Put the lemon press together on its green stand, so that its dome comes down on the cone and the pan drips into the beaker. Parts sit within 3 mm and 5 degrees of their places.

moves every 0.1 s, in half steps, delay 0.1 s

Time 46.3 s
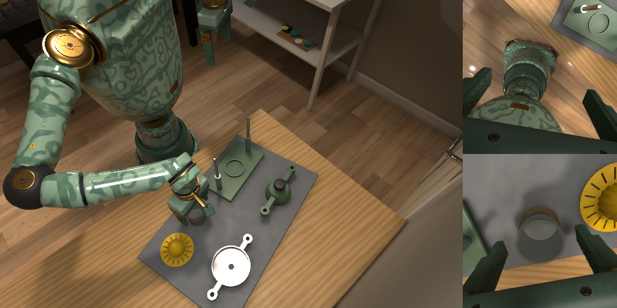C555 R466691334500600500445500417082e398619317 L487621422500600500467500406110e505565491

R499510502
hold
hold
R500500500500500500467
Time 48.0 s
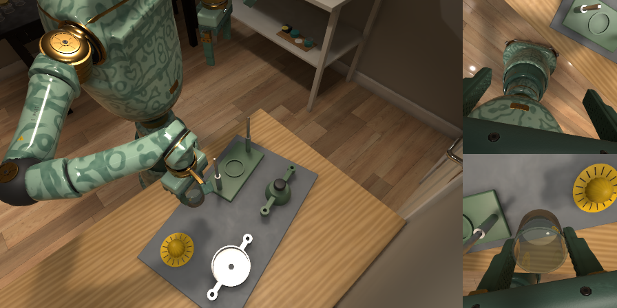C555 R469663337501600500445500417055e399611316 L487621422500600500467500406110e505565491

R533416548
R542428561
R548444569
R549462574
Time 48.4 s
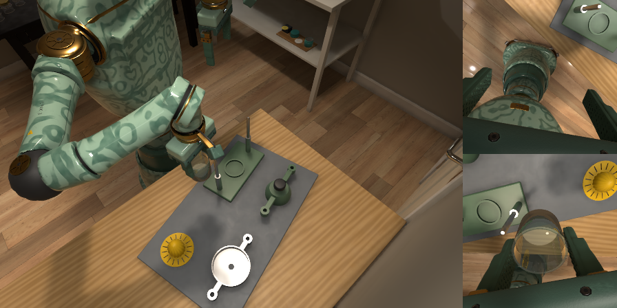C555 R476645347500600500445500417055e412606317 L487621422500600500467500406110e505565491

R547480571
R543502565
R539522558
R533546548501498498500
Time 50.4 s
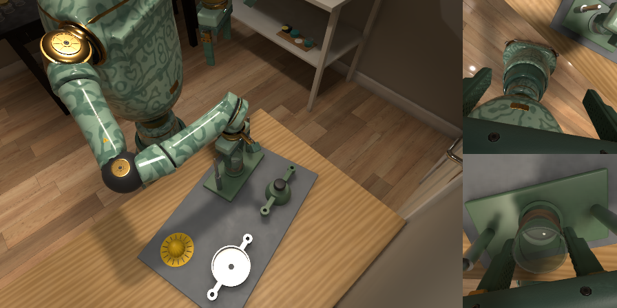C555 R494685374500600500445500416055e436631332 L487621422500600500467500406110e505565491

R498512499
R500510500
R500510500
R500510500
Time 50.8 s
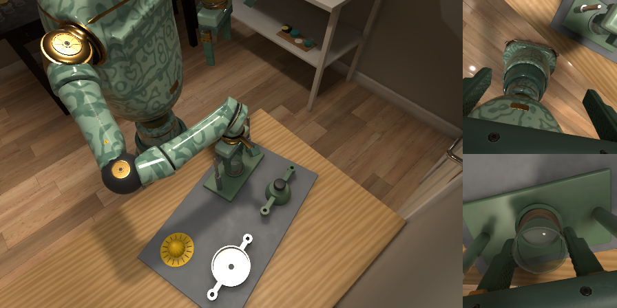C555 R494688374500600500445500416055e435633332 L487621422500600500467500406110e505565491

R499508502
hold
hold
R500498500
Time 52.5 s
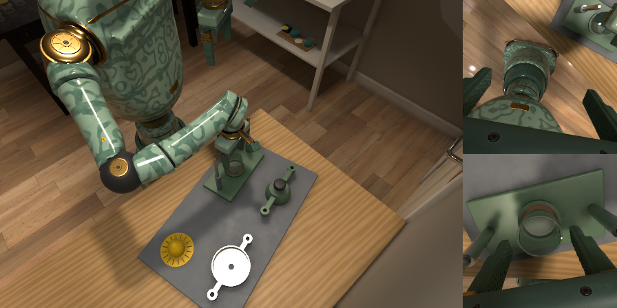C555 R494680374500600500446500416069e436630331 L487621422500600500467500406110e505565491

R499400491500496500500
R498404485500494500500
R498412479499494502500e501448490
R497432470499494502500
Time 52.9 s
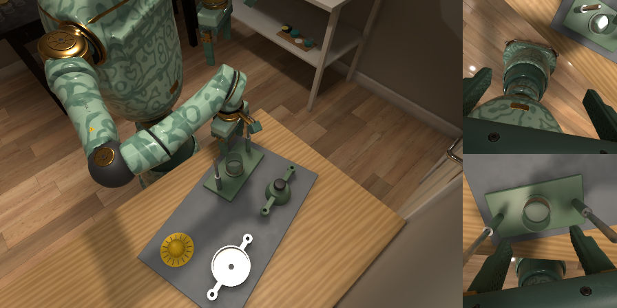C555 R494659371501600500449500414069e437616327 L487621422500600500467500406110e505565491

R497460463499494502500
R496486457500492500500
R497508449500488500500
R495528436499486502500
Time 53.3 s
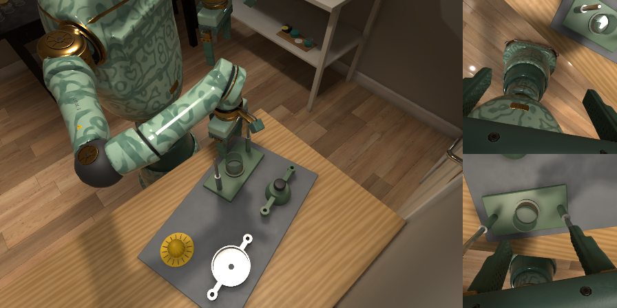C555 R493652362500600500454500411069e434611325 L487621422500600500467500406110e505565491

R494542423500482500500
R494550417500480500500
R494550412500478500500e461538492
R493550414498478499500
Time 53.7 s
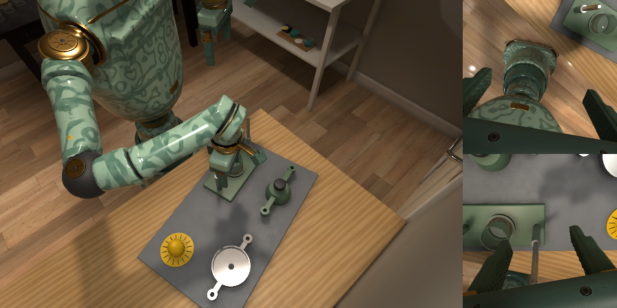C555 R492662345500600500467500406069e426617322 L487621422500600500467500406110e505565491

R493552414498478499540
R494550412498478499500
R494550412499478498500
R494550412499478498500
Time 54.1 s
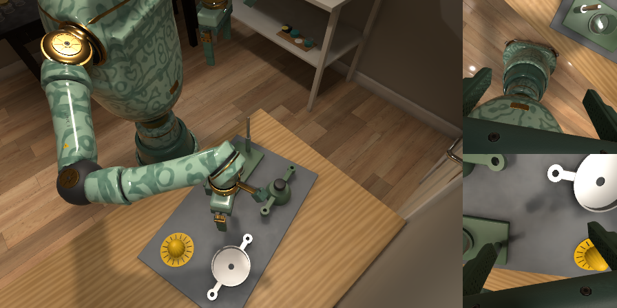C555 R491673325500600500484500401109e419624321 L487621422500600500467500406110e505565491

R493550414498480499500
R494550417498482499500
R496548419498484499500
R495538434499488498500
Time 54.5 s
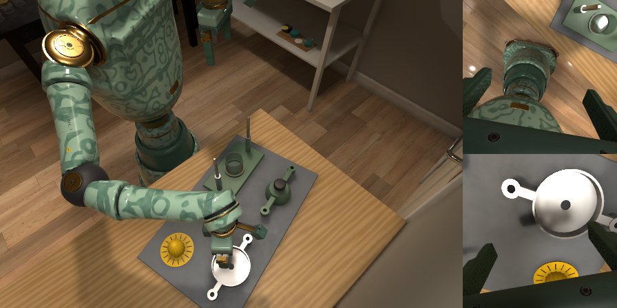C555 R489685306500600500499500400109e419628323 L487621422500600500467500406110e505565491

R498528453499492498500
R500514473
hold
R502498501
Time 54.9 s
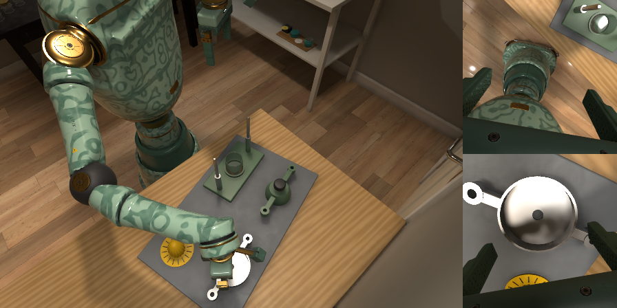C555 R489690297500600500504500400109e421630324 L487621422500600500467500406110e505565491

hold
hold
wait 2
R502498501
hold
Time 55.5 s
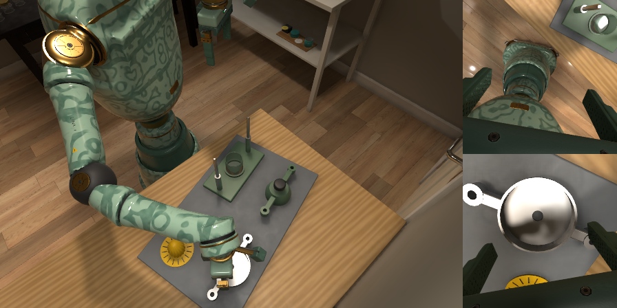C555 R489690297500600500504500400109e421630324 L487621422500600500467500406110e505565491

hold
R510508501
R518516501
R516526501
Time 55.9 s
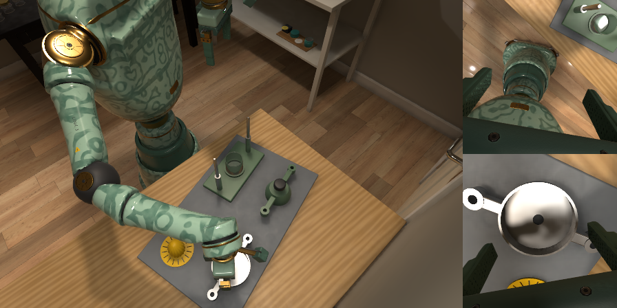C555 R491691297500600500504500400109e423630325 L487621422500600500467500406110e505565491

R510534501500502500500
R504532501
R500526500
R500522500
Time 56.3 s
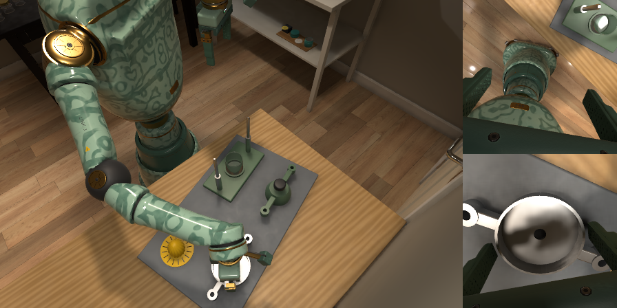C555 R493698297500600500503500400109e427633328 L487621422500600500467500406110e505565491

R500518500
hold
R499502502
hold
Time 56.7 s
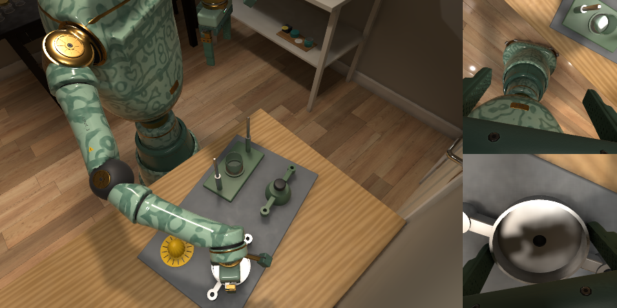C555 R493701297500600500503500400109e429634329 L487621422500600500467500406110e505565491

R500498500500500500484
R500498500
hold
hold
R499494502
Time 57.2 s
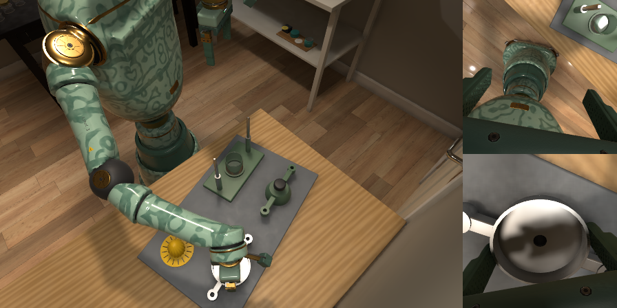C555 R493701297500600500503500400103e429634329 L487621422500600500467500406110e505565491

R499478502
R499456502
R499428504
R499408510
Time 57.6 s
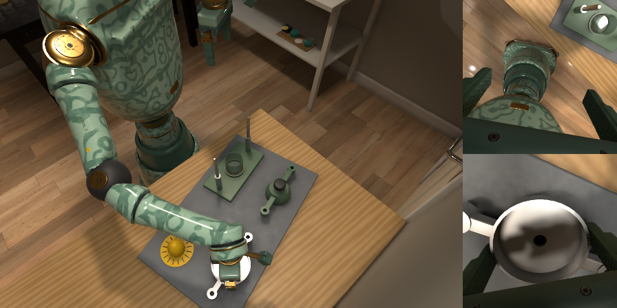C555 R493697297500600500503500400103e427633328 L487621421500600500467500406110e505565491

R500402519
R501402530
R502406542
R500412554
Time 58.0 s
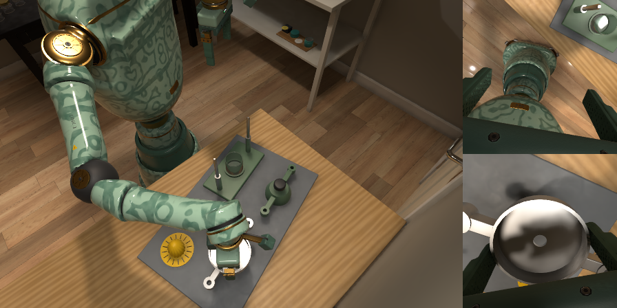C555 R493676302501600500503500400103e424626323 L487621422500600500467500406110e505565491

R500422567
R501432578
R500444588
R500454594
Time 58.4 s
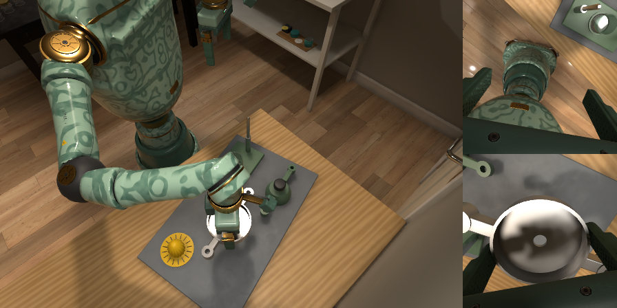C555 R493659316501600499503499400103e422619321 L487621422500600500467500406110e505565491

R501466599
R502476601
R502482603
R501488605
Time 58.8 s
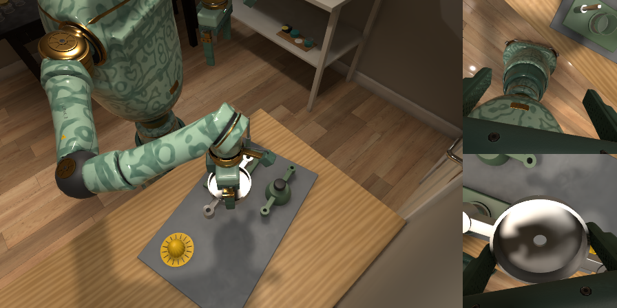C555 R494652337500600499503499400103e425614321 L487621422500600500467500406110e505565491

R501494605
R502496603e545500522
R500496594502500501500
R501496580
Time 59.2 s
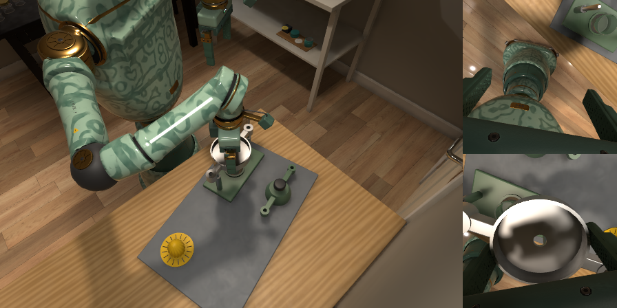C555 R494651359500600500503500400103e433613324 L487621422500600500467500406110e505565491

R501496559
R498498539
R498498520
hold
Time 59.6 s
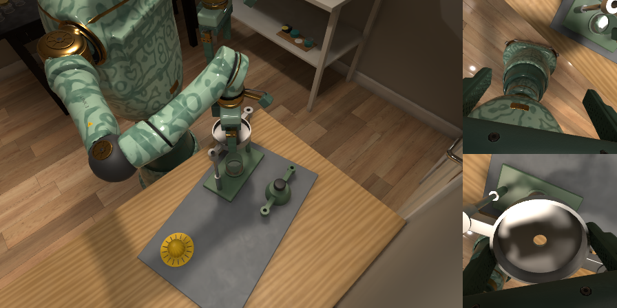C555 R494651373500600500503500400103e440611328 L487621422500600500467500406110e505565491

hold
hold
hold
R499508502
R499518502
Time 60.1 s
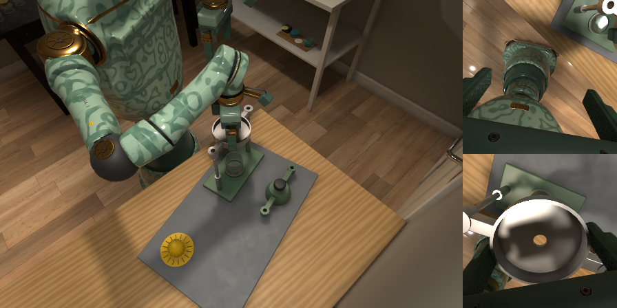C555 R494651374500600501503501400103e440611328 L487621422500600500467500406110e505565491

R500518500
R500512500
R500512500
R498510501
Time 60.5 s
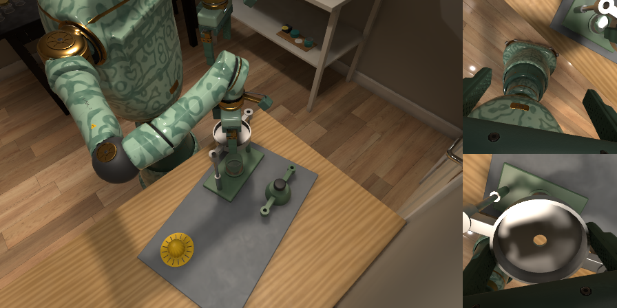C555 R494655374500600501503501400103e440614328 L487621422500600500467500406110e505565491

R498512501
R500518500
R500528500
R498538501e494536505
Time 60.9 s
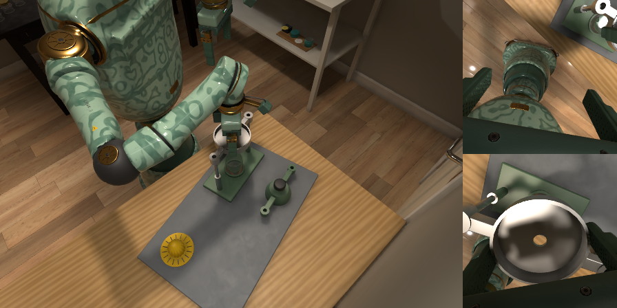C555 R494658374500600501503501400103e439617329 L487621422500600500467500406110e505565491

R498548501
R498552501
R500548500
R500542500
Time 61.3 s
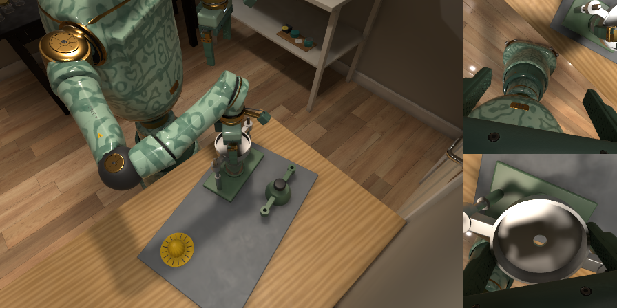C555 R494669374500600501503501400103e438625330 L487621422500600500467500406110e505565491

R498532501
R498524501
R498516499
R499510502
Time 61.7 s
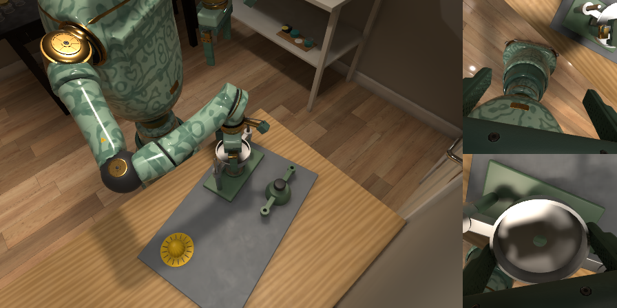C555 R494677374500600501503501400103e436630331 L487621422500600500467500406110e505565491

R499504502
hold
hold
R498502499500498500510
hold
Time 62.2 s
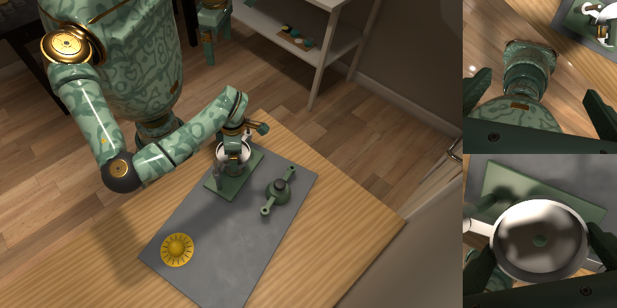C555 R494678374500600501503501400103e436631331 L487621422500600500467500406110e505565491

hold
hold
R499486502
R499466502
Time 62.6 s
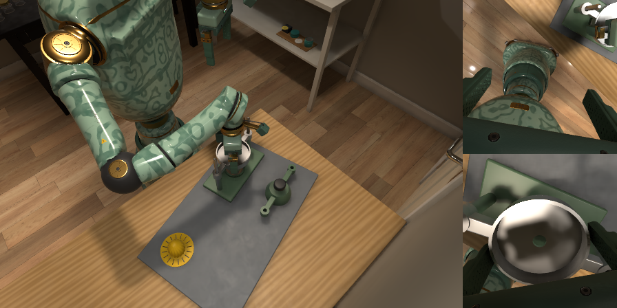C555 R494679374500600500504501400110e436631331 L487621422500600500467500406110e505565491

R497450495500502500500
R491438487
R481436473500504500500
R468442455499506502500e463462470
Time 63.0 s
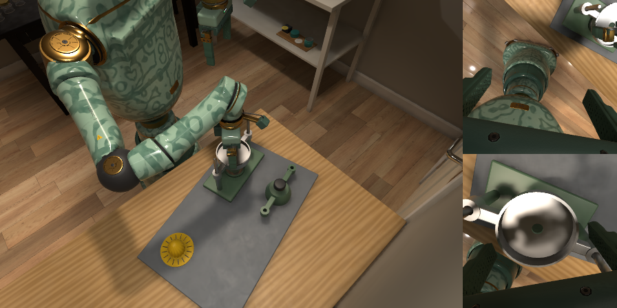C555 R494669372500600500503500400110e436624329 L487621422500600500467500406110e505565491

R458452439499508502500e445470466
R450462426500510500500
R444476418500512500500
R440484415499514502500
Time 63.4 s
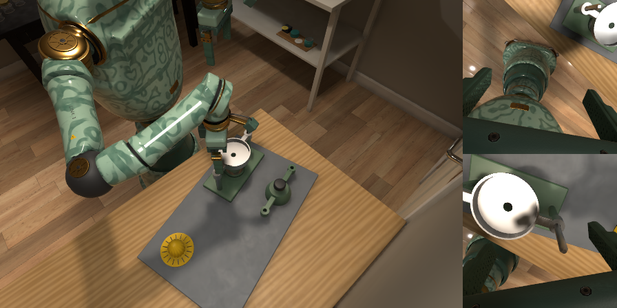C555 R485658360500600500497500400110e425617321 L487621422500600500467500406110e505565491

R439490414499516502500
R439496414499516502500
R440502415499516502464
R440510415499516502500
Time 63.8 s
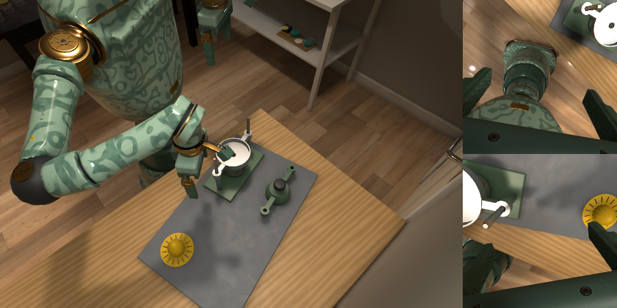C555 R472656341500600500485500401110e404611316 L487621422500600500467500406110e505565491

R442520415500514500500
R443532420500512500500
R449544428498512499500
R456558438498510499500
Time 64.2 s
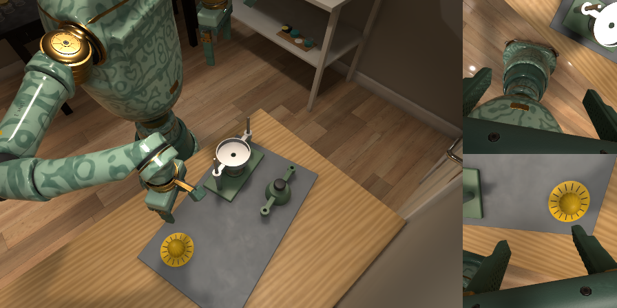C555 R459660322500600501475501403074e387607317 L487621422500600500467500406110e505565491

R467572452
R476580468498504499500
R484576483
R494560494500502500500
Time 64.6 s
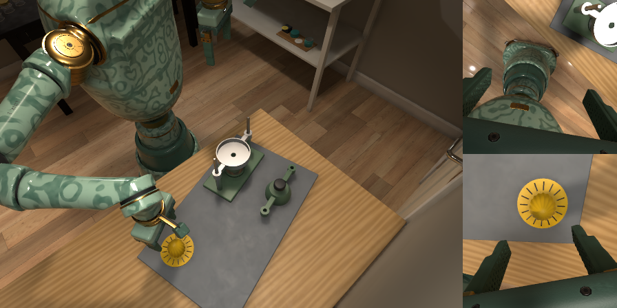C555 R451676311500600500470500405074e381606318 L487621422500600500467500406110e505565491

R498536499
R499514502
hold
hold
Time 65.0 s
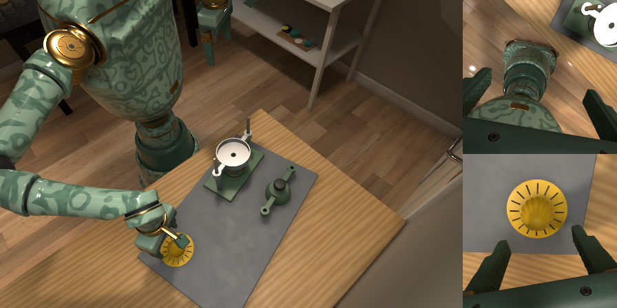C555 R450685310500600500469500405074e382608317 L487621422500600500467500406110e505565491

hold
R509510497
R518524495
R518540497
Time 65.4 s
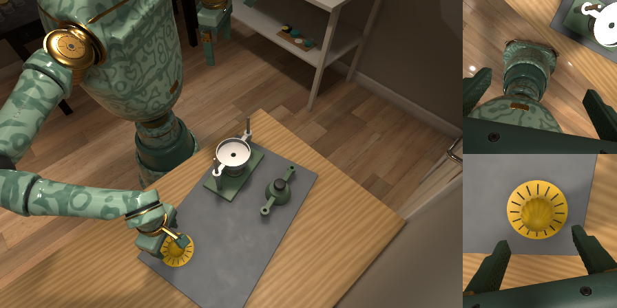C555 R451686310500600500469500405074e383608317 L487621422500600500467500406110e505565491

R511550497
R504546499
R500534500498500499500
R498524501
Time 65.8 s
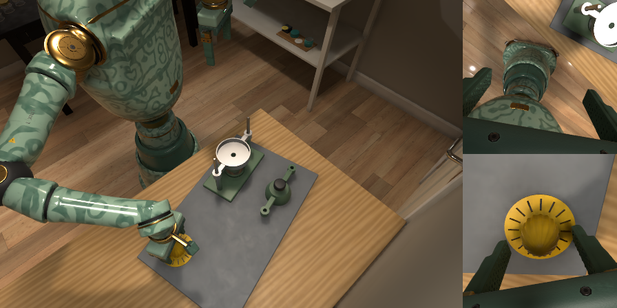C555 R454696309500600501469500405074e387614317 L487621422500600500467500406110e505565491

R498520501
hold
R500502500
hold
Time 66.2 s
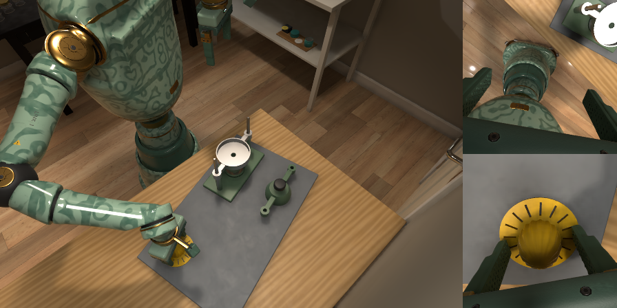C555 R454700309500600500469500405074e388616317 L487621422500600500467500406110e505565491

R499498502500500500467
hold
hold
hold
R500500500
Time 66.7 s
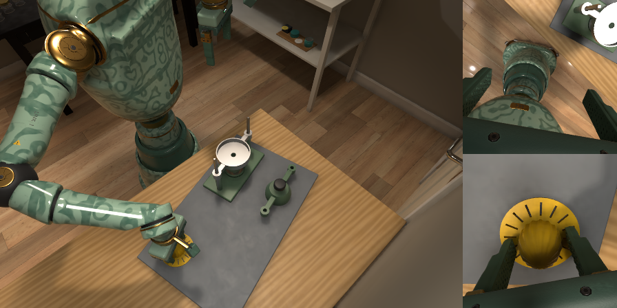C555 R454700309500600500469500405047e388616317 L487621422500600500467500406110e505565491

hold
R500488500
R499464502500500500493
R503436505
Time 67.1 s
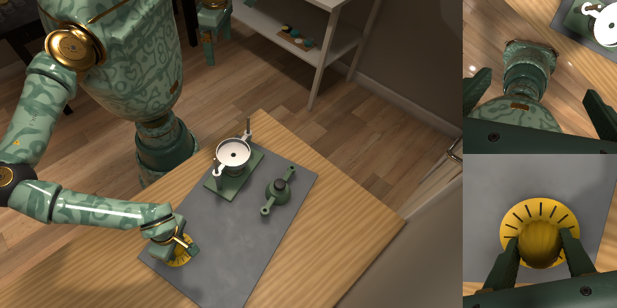C555 R454698309500600500469500405047e388615317 L487621421500600500467500406110e505565491

R509414513500500500504
R516402524
R522402536
R529406549
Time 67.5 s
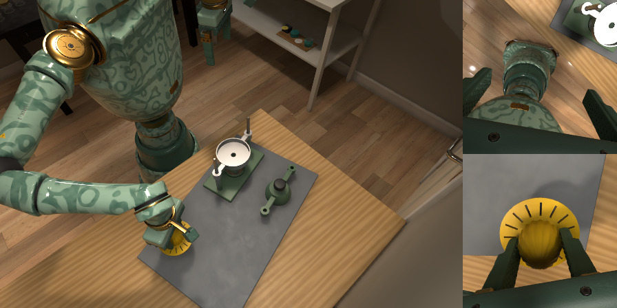C555 R457679313500600499469500405047e385610317 L487621422500600500467500406110e505565491

R536414559
R542424567
R548430575
R551438579
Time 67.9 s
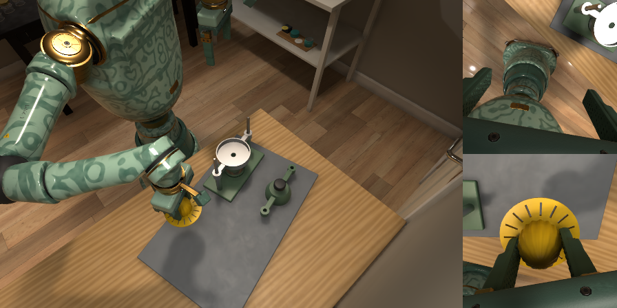C555 R465661326500600499469500405047e391610316 L487621422500600500467500406110e505565491

R552446583
R553452587
R554458590
R554468590
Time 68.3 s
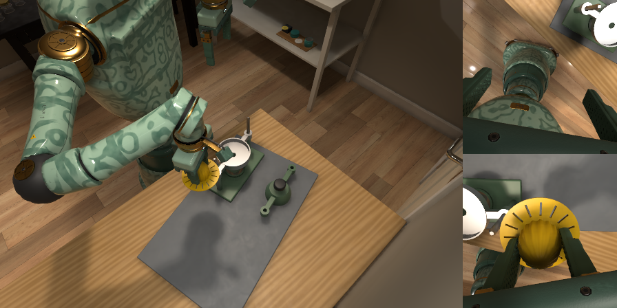C555 R476650345500600500469499405047e409611317 L487621422500600500467500406110e505565491

R556478590
R553494585
R545512577
R535532563
